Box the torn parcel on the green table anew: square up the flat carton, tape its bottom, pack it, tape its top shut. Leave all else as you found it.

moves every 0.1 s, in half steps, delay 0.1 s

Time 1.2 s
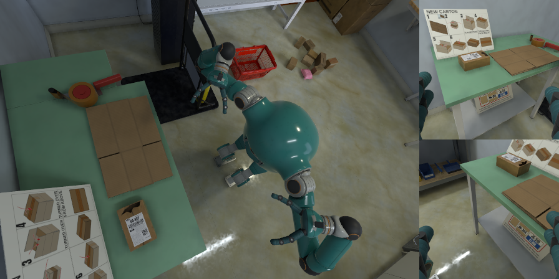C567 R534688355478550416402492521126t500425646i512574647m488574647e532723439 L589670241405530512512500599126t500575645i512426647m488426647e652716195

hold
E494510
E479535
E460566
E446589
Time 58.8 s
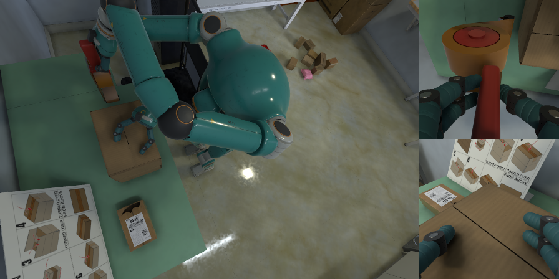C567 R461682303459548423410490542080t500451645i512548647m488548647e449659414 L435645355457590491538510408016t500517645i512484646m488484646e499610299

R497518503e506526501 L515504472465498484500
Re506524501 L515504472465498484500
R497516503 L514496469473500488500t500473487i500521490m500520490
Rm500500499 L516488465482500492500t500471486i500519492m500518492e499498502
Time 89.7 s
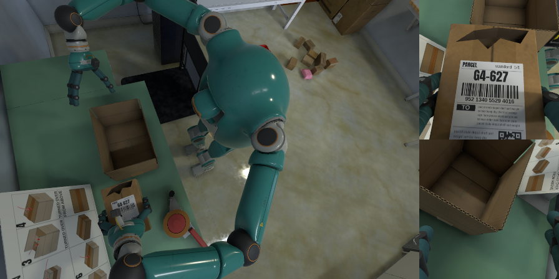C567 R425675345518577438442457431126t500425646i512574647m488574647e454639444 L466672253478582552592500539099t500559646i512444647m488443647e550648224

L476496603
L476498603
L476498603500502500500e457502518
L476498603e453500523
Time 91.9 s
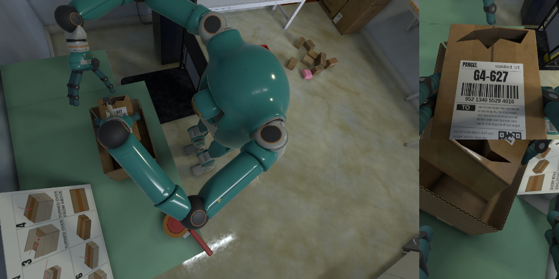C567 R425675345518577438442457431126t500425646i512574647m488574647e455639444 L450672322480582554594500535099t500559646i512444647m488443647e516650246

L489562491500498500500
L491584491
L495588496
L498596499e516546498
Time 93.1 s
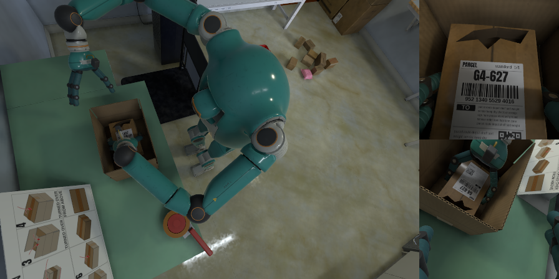C567 R425675345517577438442457431126t500425646i512574647m488574647e454639444 L449722321479582554593500536099t500559646i512444647m488443647e523677249

hold
hold
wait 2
L501498498
L502498496
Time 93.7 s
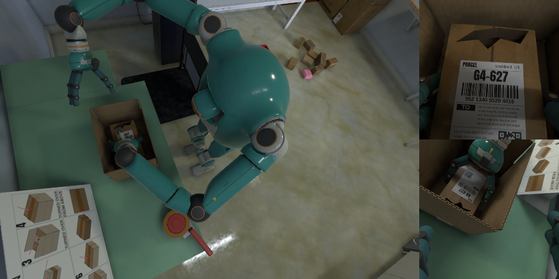C567 R425675346518577438442457431126t500425646i512574647m488574647e455639444 L448723321479582554593500536099t500559646i512444647m488443647e524677249

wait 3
L500500500t500484501i500514501m500514501
Lt500501500i500500501m500500501
Lt500501500i500498500m500499500
Lt500502500i500498500m500498500
Lt500503500i500497500m500497500
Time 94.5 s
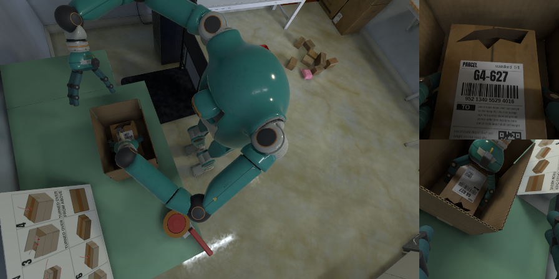C567 R425675345518577438442457431126t500425646i512574647m488574647e454639444 L449723321479582554593500536103t500562645i512441647m488441647e524677249

Lt500503500i500497500m500497500
hold
hold
Lt500499500i500499500m500499500
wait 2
Lt500499500
hold
L500480500t500505500i500494500m500494500
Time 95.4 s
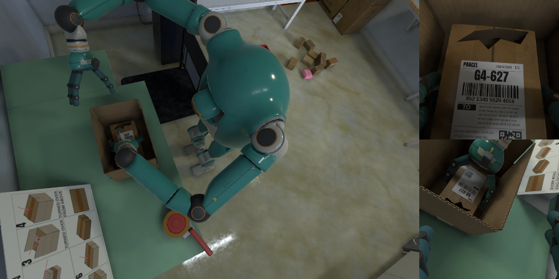C567 R425675345518577438442457431126t500425646i512574647m488574647e454639444 L449723321479582554593500536109t500564645i512438647m488438647e524677249

L500446500
L500420500e487456485
L501414503
L502414501
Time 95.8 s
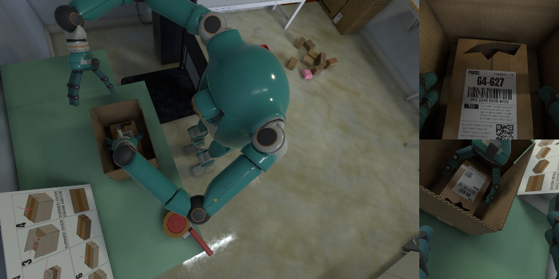C567 R425675345518577438442457431126t500425646i512574647m488574647e454639444 L449711321479582554593500537120t500569645i512432647m488432647e522670246

L500414500
L500434500
L500470500
L500494500
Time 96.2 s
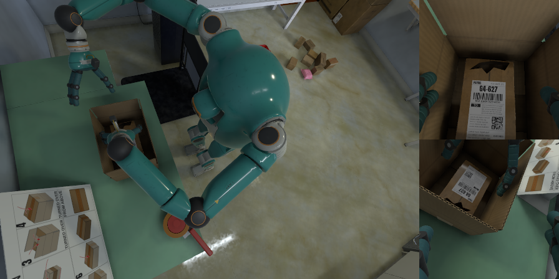C567 R425675346517577438442457431126t500425646i512574647m488574647e454639444 L449697321479582554593500537120t500569645i512432647m488432647e520664245

hold
hold
Lt500502499i500498499m500498499
Lt500511496i500489496m500489496
L500500500t500522489i500477490m500477490
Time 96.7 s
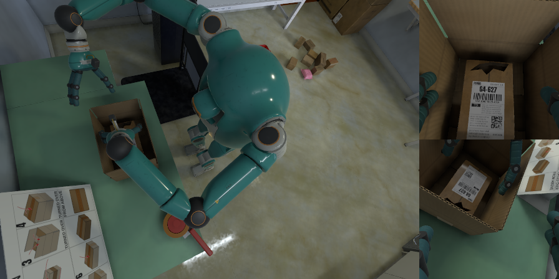C567 R425675346518577438442457431126t500425646i512574647m488574647e454639444 L449696321479582554593500537122t500570645i512431646m488431646e520663245

Lt500526485i500471485m500471485
Lt500523484i500476485m500476485
hold
Lt500514489i500489491m500486490
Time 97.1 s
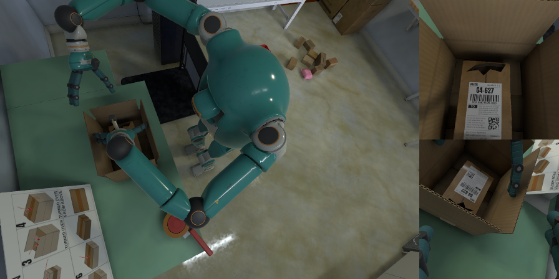C567 R425675346518577438442457431126t500425646i512574647m488574647e454639444 L449696321479582554593500537126t500591634i512406635m488408637e520663245

Lt500513489i500490492m500487489
Lt500515488i500490492m500486488
Lt500515487i500491492m500485487
Lt500506496i500498498m500494495
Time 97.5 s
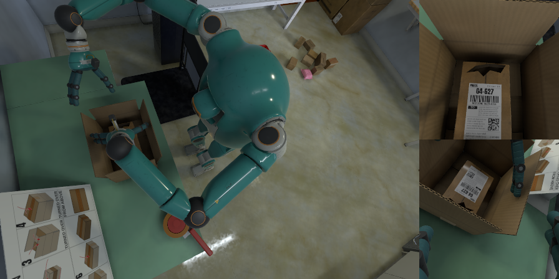C567 R425675346517577438442457431126t500425646i512574647m488574647e454639444 L449696321479582554593500537126t500597630i512399630m488403633e520663246

Lt500499501i500505503m500501500
Lt500490510i500515511m500510507
Lt500482514i500519513m500518511
Lt500481514i500518512m500519511
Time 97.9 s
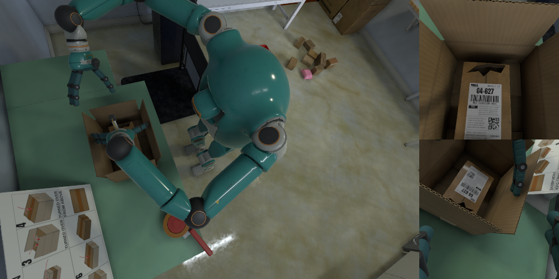C567 R425675345517577438442457431126t500425646i512574647m488574647e454639444 L449695321479582554593500537126t500592635i512407636m488409637e520663245

Lt500487508i500515508
Li500510505
hold
hold
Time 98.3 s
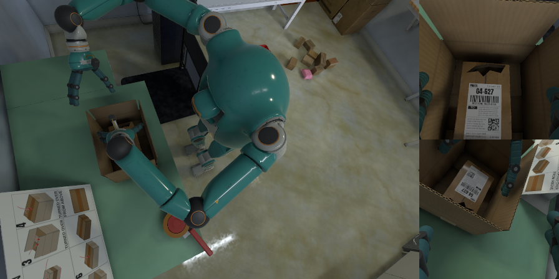C567 R425675345518577438442457431126t500425646i512574647m488574647e454639444 L449696321479582554593500536126t500576645i512425646m488425646e520663245

L500458500
L503416499
L512406488503494497500
L526424472507486490500
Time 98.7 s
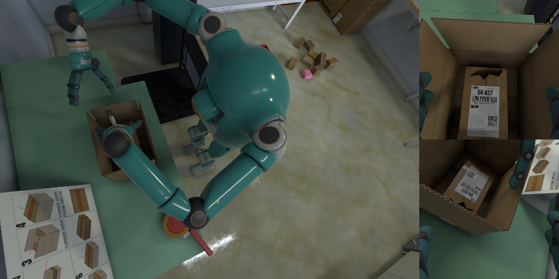C567 R425675346517576438442457431126t500425646i512574647m488574647e454639444 L450683320479582554592499538126t500575645i512426646m488425646e519657244

L543444449511478485500
L558460434515470481500e565482444
L566472426519466478500
L565480428519466478500
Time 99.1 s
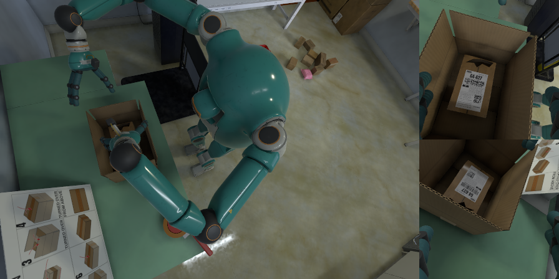C567 R425675345518576438442457431126t500425646i512574647m488574647e454639444 L461673307477579557581483556126t500575645i512426646m488426646e531653233

L563500427517466477500
L561520427517468477500
L560534426516470479500
L557538431513472480500
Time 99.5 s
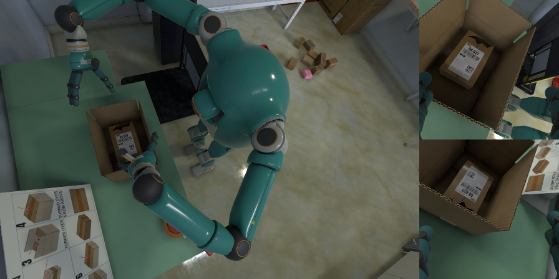C567 R425675346518576438442457431126t500425646i512574647m488574647e454639444 L474676291475575561561463570126t500575645i512426646m488426646e552654224

L536526459508482488500
hold
hold
L497500501
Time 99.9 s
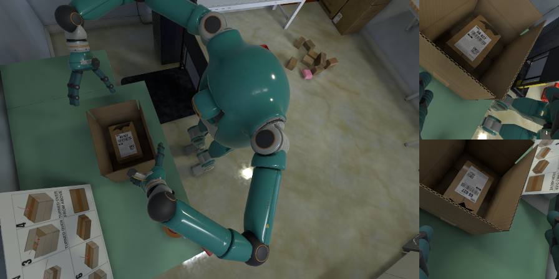C567 R425675346517577438442457431126t500425646i512574647m488574647e455639444 L478679286474574562553457573126t500575645i512426646m488426646e560654222

hold
hold
R490520478500496500500 L495500506500498500500
R484542458500494500500 L489504515
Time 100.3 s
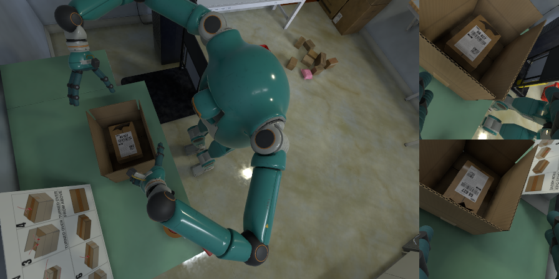C567 R424676344518577438443457430126t500425646i512574647m488574647e454640442 L478679287474575561553458574126t500575645i512426646m488426646e560654222

R492556455 L485524524501498498500
R505550460500498500500 L484540530
R517534457 L483532543
R523518449e490504469 L479518552
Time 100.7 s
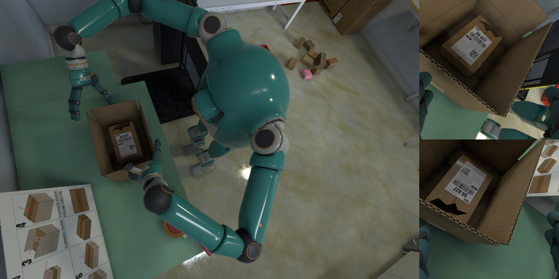C567 R425687334520577439444458429126t500425646i512574647m488574647e451647434 L475685293474575561552457574126t500575645i512426646m488426646e554658224

R522514446 L478516554
R521522448t500501500 L477522551
R520534450 L478532549502500501500i500502501
R520544456t500503501 L481542542i500503501
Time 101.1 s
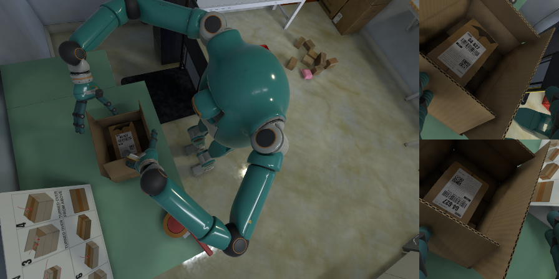C567 R429691324520577440445458428126t500423645i512574647m488574647e449648427 L470689304473575561551458575126t500575645i512424646m488425646e546662227

R515548467t500504501 L486548531
R511550476 L489550519i500502501
R508546486496498500500t500505502 L491546511504496502500i500500501m500502501e504520506
R507538494496492500500t500505502 L489536504505492502500i500499500e512518503
